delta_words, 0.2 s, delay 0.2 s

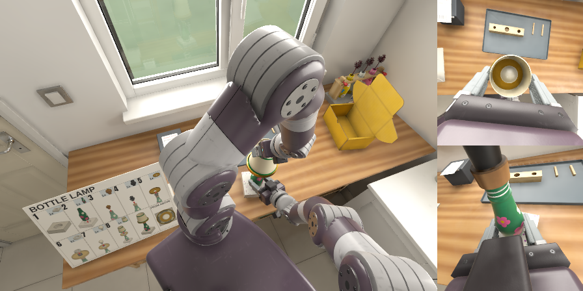R 164 834 386, -44 47 77, 87 1 49, 53. L 163 599 383, -8 89 45, 98 0 18, 82. Base. Head 50 56. Camera 905, 0 83 56, 100 0 0

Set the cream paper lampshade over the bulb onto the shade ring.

R right 0 tipaway 0 open 40 L right 1 tipaway 0 open 12 B500500500
